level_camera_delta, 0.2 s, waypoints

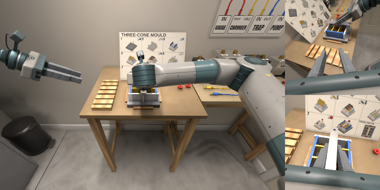R 5 358 532, 0 60 80, 100 0 0, 27. L -278 281 449, 74 57 35, 43 0 -90, 40. Base. Head 0 40. Camera 458, 0 65 76, 100 0 0

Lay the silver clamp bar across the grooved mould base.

R500506500500500500490 L500500500 B500500500 E499500
